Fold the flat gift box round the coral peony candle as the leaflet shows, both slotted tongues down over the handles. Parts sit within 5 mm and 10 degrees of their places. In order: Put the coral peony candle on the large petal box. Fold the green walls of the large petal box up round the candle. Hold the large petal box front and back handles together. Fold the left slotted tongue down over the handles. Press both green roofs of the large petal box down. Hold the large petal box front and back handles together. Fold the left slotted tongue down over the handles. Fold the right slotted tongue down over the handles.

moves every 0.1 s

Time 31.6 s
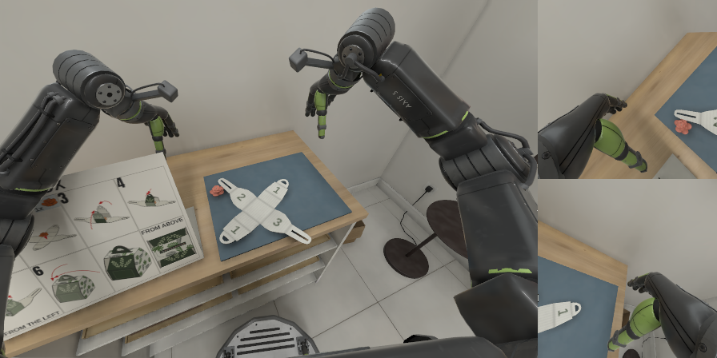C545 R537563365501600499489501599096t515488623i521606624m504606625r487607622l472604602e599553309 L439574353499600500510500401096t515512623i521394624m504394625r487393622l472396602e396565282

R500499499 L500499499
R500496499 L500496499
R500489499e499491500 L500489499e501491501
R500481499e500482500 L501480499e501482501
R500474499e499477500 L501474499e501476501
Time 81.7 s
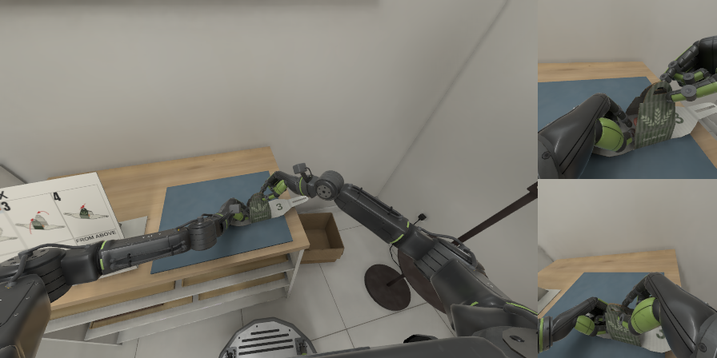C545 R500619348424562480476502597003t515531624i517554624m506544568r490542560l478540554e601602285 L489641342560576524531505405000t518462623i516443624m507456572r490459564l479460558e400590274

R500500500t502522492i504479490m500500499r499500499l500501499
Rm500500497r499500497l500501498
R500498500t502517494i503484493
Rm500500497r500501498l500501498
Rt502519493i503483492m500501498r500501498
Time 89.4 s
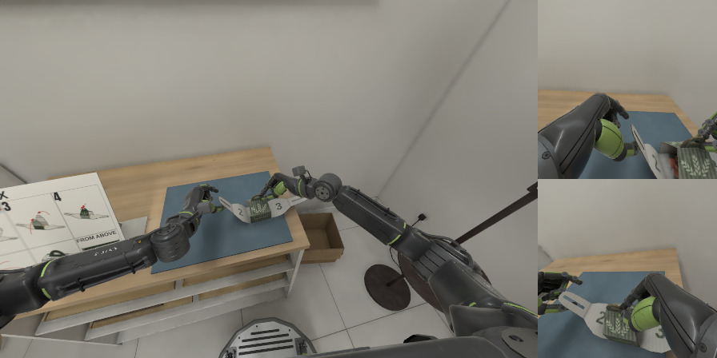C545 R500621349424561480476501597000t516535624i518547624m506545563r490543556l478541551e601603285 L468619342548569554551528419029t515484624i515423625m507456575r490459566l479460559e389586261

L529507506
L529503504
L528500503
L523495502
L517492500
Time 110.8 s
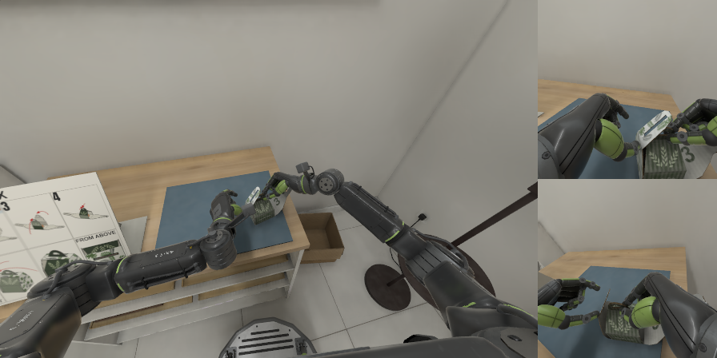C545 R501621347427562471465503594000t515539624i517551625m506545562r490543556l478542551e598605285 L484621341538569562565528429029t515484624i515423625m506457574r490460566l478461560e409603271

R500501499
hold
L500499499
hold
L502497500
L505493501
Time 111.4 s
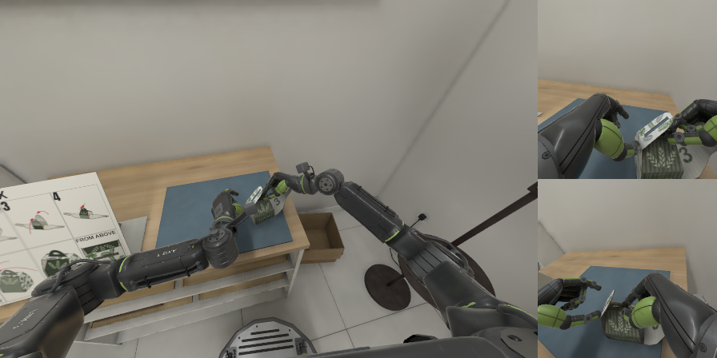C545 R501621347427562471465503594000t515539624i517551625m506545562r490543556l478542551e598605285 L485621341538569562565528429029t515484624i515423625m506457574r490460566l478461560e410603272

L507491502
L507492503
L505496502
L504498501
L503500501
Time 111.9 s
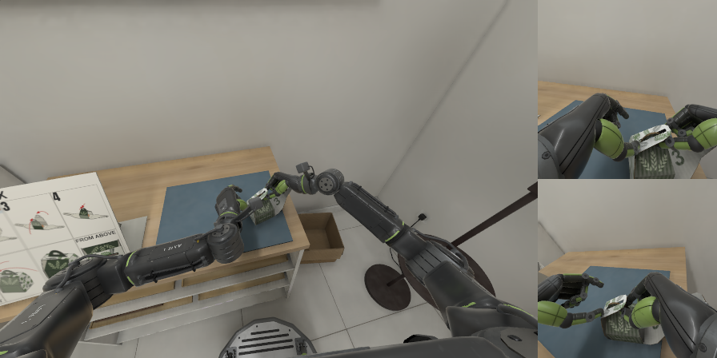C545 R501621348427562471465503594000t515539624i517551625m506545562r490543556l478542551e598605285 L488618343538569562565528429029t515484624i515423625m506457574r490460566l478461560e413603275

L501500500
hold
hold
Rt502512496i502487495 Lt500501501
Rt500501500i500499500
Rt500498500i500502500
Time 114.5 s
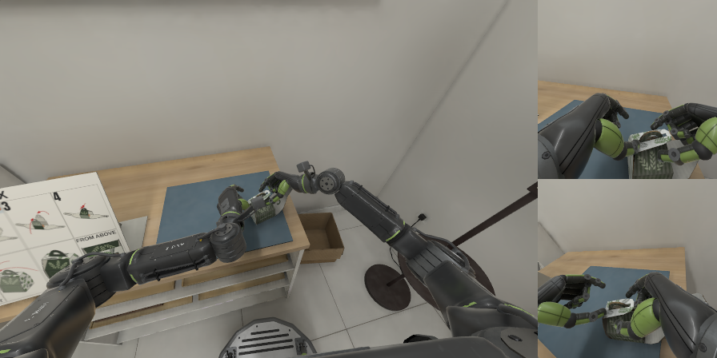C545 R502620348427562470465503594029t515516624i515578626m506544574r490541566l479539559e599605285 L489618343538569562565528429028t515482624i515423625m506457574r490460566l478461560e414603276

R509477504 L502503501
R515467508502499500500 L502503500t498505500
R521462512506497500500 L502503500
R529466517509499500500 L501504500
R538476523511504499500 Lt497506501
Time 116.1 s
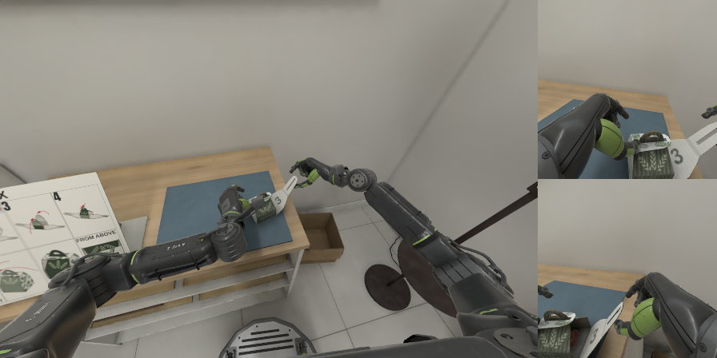C545 R528618366427568504479472594029t515516624i515578626m506544574r490541566l479539559e608603278 L489619344539568562565527429028t516482624i515423625m506457574r490460566l478461560e414603276

L501502499
L501498499t493509500
L503496500500499501500
L506497501500498501500t493509500
L507498501t496507500
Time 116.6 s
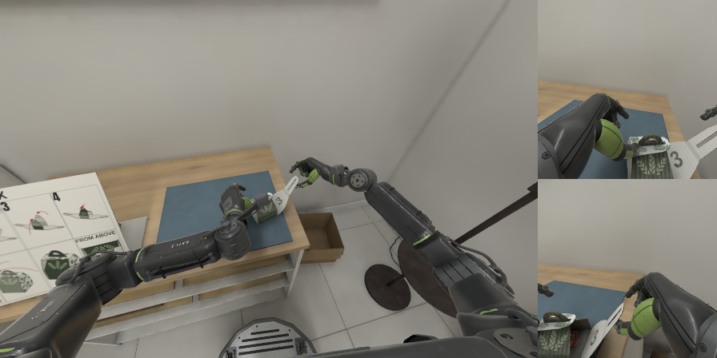C545 R528618366427568504479472594029t515516624i515578626m506544574r490541566l479539559e608603277 L491617344537569562566528430032t511487625i515423625m506457574r490460566l478461560e417604277

Lt497505500
Lt499503499
Lt500502499
Lt501501500
R495499496e501498502 Lt501500500
R486498492500498500500 L500501498501499500500t502499500
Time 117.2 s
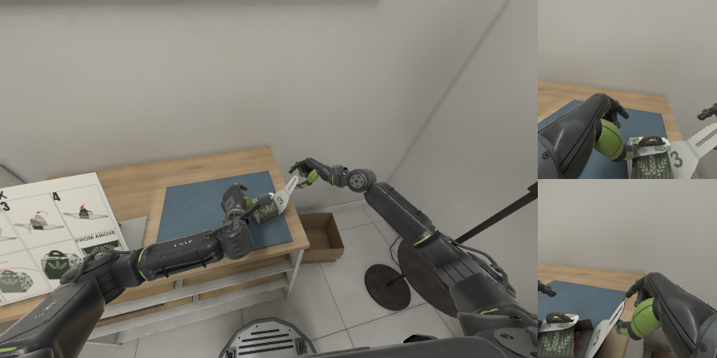C545 R527618365427568504478472594029t515516624i515578626m506544574r490541566l479539559e609602277 L491617344537569562566528430033t512488624i515423625m506457574r490460566l478461560e418604277

R479499489500497500500 L499502497t502498500
R476501486 L499502497500499500500
R476502485 L499501498500499500500t501499500
R476500486 Lt500499500
R478496487
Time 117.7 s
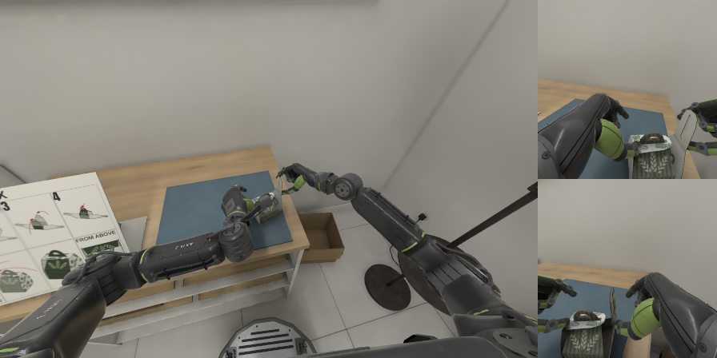C545 R515618358427568502476472593029t515516624i515578626m506544574r490541566l479539559e605606278 L491618344536569563567528431030t516485624i515423625m506457574r490460566l478461560e418605277

R482491489 Lt499499501
R486490491 Lt499499501
R490493493
R493496495 Lt498500500
R496498497
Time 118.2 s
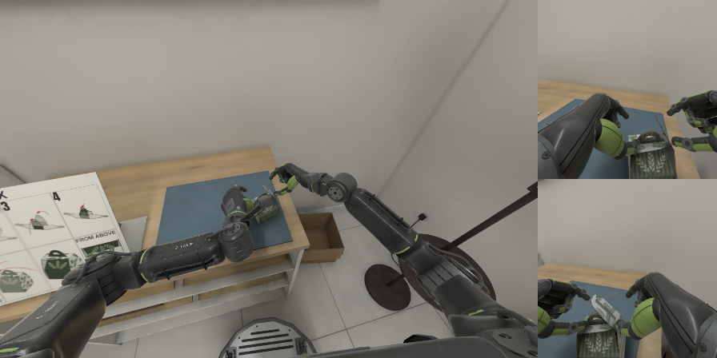C545 R509615355427568502476472593028t513517624i515578626m506544574r490541566l479539559e602608278 L491618344536569563567528431027t515482625i515423625m506457574r490460566l478461560e418605277

hold
Rt503499501 Lt498503500
hold
R501501500 L501501501
R504504502t503498500 L504502502t499504500
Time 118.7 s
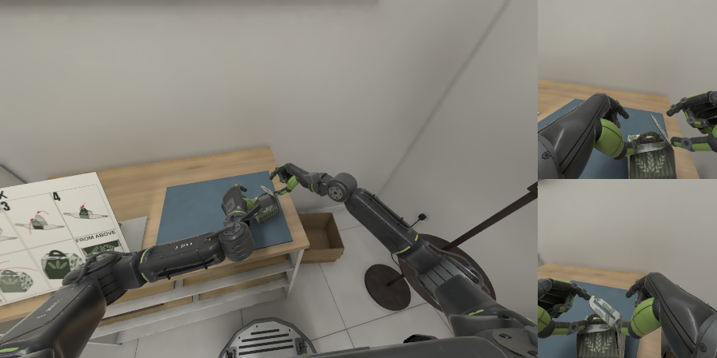C545 R510615355427568502476472593028t514517625i515578626m506544574r490541566l479539559e602608278 L492618344536569563567528431027t515482624i515423625m506457574r490460566l478461560e419605277

R506504503 L505503502
R504502502t503498500 L504504501
R501498500t502498500 Lt498505500
R498493499 L500503500
R495490497 Lt497506500
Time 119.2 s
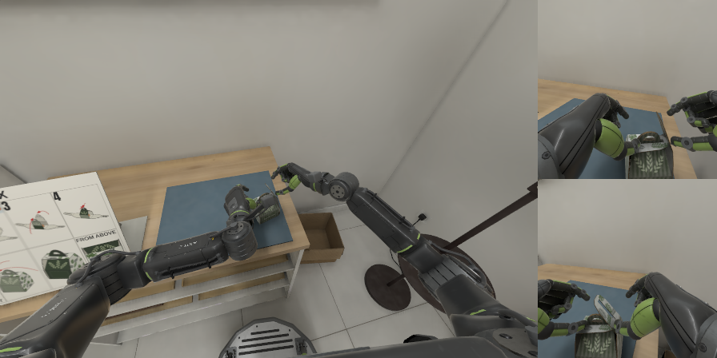C545 R511615356427568502476472593030t516516624i515578626m506544574r490541566l479539559e603607278 L493619345536569563567528431027t516481624i515423625m506457574r490460566l478461560e420605278

R492489496t500499500 Lt497507500
R492492495
R493498495 Lt496507501
R494502496t499500500 Lt496507501
R495503497 Lt495508501
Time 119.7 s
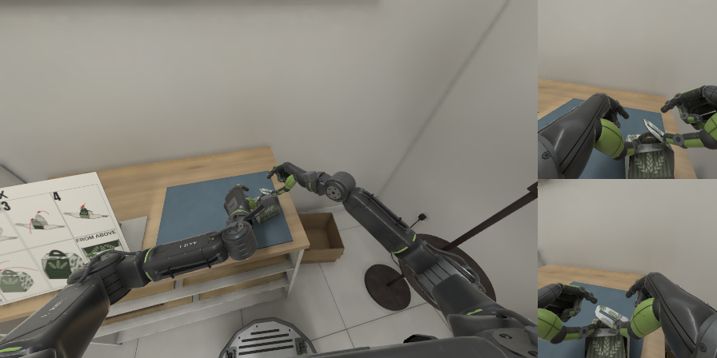C545 R507613354427568502476472593030t516515624i515578626m506544574r490541566l479539559e601608279 L493619345536569563567528431027t516482624i515423625m506457574r490460566l478461560e420605278

R497502498
hold
Lt495508500
Rt500501500 Lt495509500
hold
Rt499501500 L501500500
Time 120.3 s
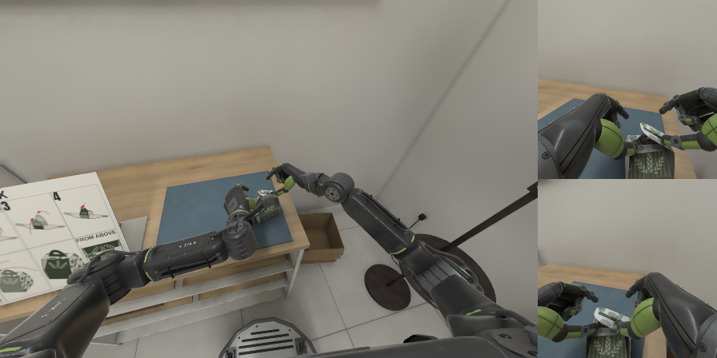C545 R507614354427568502476472593030t515516624i515578626m506544574r490541566l479539559e601609278 L493618345536568563567528432028t516483624i515423625m506457574r490460566l478461560e420605278

L500494502t494509500e501495505
R500500499 L493490498e493493502
R500500499500499499500 L481489489e481493494
R499501498 L470488481t503496500e471493486
R497502498 L465485478t504493500e467491482
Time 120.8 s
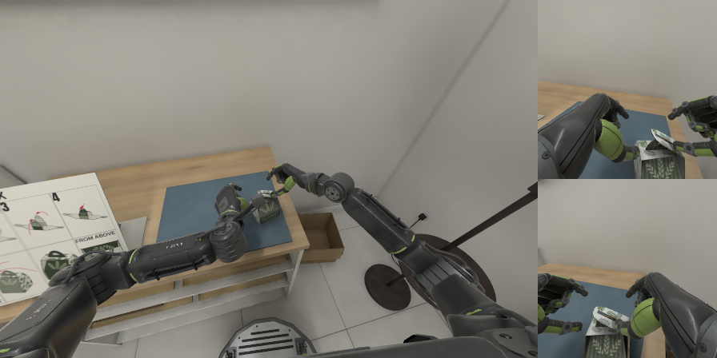C545 R507614354427569501475472593029t515517624i515578626m506544574r490541566l479539559e600608278 L486614341536569563567528432036t511491624i515423625m506457574r490460566l478461560e413602275

R497504498 L464481477t504493500e465487481
R498505498 L462478476e464483479
R499505498 L471481481e471484483
R499504499t500499500 L487490491
R500503499 L497497498
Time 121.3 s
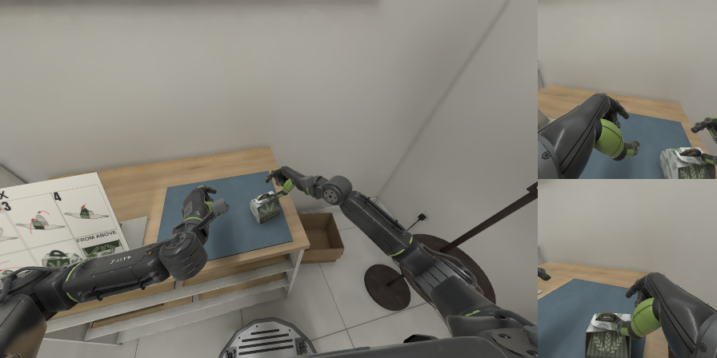C545 R506617354427569501475472593028t515517624i515578626m506544574r490541566l479539559e600609278 L471606332536569563567528432029t515484624i515423625m506457574r490460566l478461560e398596267

R501503499t500498500
R501503499t499498500
R500503499
hold
Rt497497500
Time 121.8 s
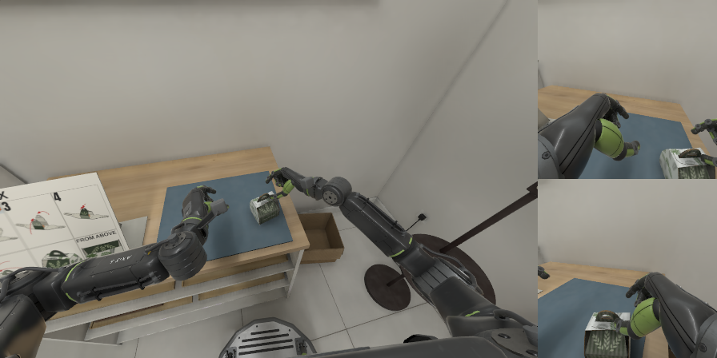C545 R506618354427569501475473593028t517518624i515578626m506544574r490541566l479539559e600609277 L470606332536569563567528432029t515484624i515423625m506457574r490460566l478461560e398595267

Rt496497500
Rt496496500
Rt495496500
R499498499t495487500i500508500
R499491500t495485500
R501485501t495484500
R505483502
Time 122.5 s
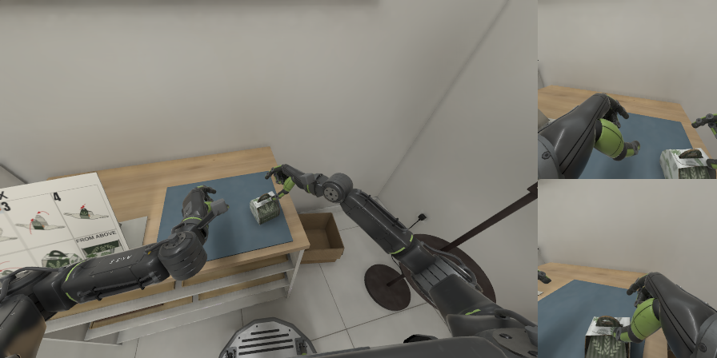C545 R507614354428569501475473593047t512503624i515585626m506544574r490541566l479539559e600609278 L471606332536569563567528432029t515484624i515423625m506457574r490460566l478461560e398595266

R510483504t502502500
R516484507t503506500
R522486511
R528487514
R534488516
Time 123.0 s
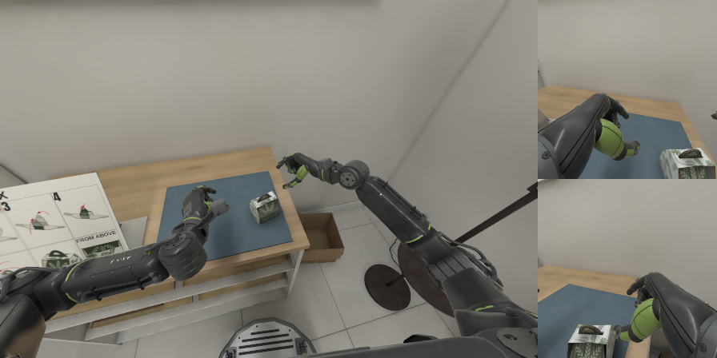C545 R518607360428569501475473593042t514507624i515585626m506544574r490541566l479539559e606602280 L471606332536569563567528432029t515484624i515423625m506457574r490460566l478461560e398595266

R538490518t501501500
R532492515501500501500
R516496506
R503498500500500500500
hold
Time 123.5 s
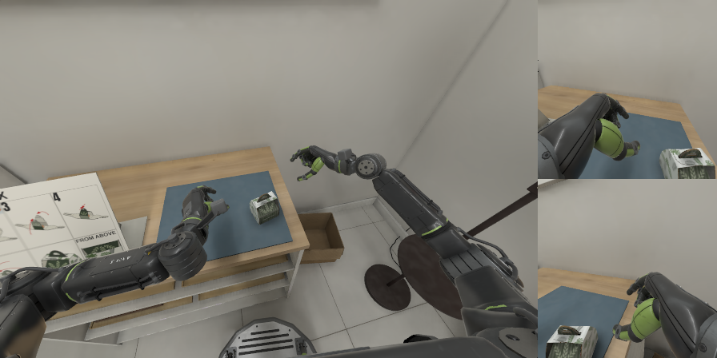C545 R529605365427569501475472593041t515508624i515585626m506544574r490541566l479539559e611598280 L470606332536569563567528432029t515484624i515423625m506457574r490460566l478461560e398595266

hold
L500499499
hold
R499499499
hold
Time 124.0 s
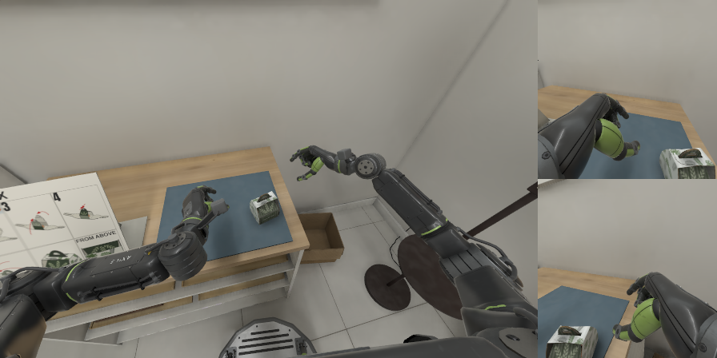C545 R528605365427569501475472593041t515508624i515585626m506544574r490541566l479539559e611598280 L471606332536569563567528432029t515484624i515423625m506457574r490460566l478461560e398596267

hold
hold
hold
hold
hold
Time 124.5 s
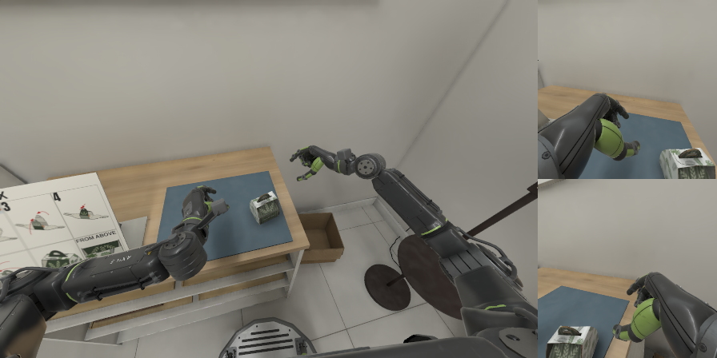C545 R528605365427569501475472593041t515508624i515585626m506544574r490541566l479539559e611598280 L471606332536569563567528432029t515484624i515423625m506457574r490460566l478461560e398596267

done
